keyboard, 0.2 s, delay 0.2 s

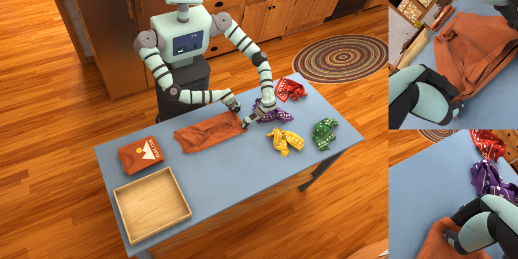R 271 1246 991, -11 99 -4, 93 12 35, 0, tips 14 37 101, 17 48 104, 3 50 103. L 338 1247 882, -11 99 -6, 86 12 50, 0, tips 15 -37 101, 17 -49 104, 4 -49 104. Base. Camera 2098, 2 82 57, 100 -3 0

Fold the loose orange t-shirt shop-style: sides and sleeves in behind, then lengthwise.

R> s1 thumb 0 1 -1 index 0 -2 -1 middle 0 -1 0 L> s1 index -1 2 -1 middle 0 1 -1
